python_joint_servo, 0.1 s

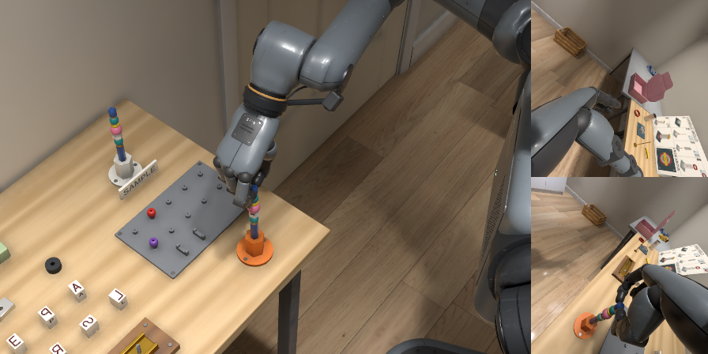R joints 69 58 -59 127 83 -60 10, 469 22 155, 0 -1 -100, 30 95 -1, 1, tips 16 33 107, 25 56 109, 6 45 64, -14 43 57. L joints -34 28 98 137 -97 88 -85, 245 504 343, 95 -18 -26, -7 -92 39, 96, tips 17 13 122, 29 -106 123, 6 -107 125, -18 -107 121. Torso joints 530. Base. Camera 227 724 1099, 19 -60 -77, -95 -30 0
right.servo_j([1.205, 1.015, -1.031, 2.212, 1.455, -1.039, 0.182])
right.gripper.move(0.001)
right.move_thumb(0.016, 0.033, 0.107)
right.move_index(0.025, 0.056, 0.109)
right.move_middle(0.006, 0.045, 0.064)
right.move_ring(-0.014, 0.043, 0.057)
left.servo_j([-0.586, 0.481, 1.714, 2.393, -1.693, 1.540, -1.480])
left.gripper.move(0.096)
left.move_thumb(0.017, 0.013, 0.122)
left.move_index(0.029, -0.106, 0.123)
left.move_middle(0.006, -0.107, 0.125)
left.move_ring(-0.018, -0.107, 0.121)
torso.move(0.530)
base.move(0.000, 0.000, 0.000)

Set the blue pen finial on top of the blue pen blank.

right.servo_j([1.202, 1.020, -1.099, 2.323, 1.093, -1.129, 0.762])
right.gripper.move(0.000)
right.move_thumb(0.018, 0.040, 0.104)
right.move_index(0.024, 0.050, 0.105)
right.move_ring(-0.013, 0.043, 0.057)
left.servo_j([-0.586, 0.482, 1.714, 2.393, -1.694, 1.540, -1.479])
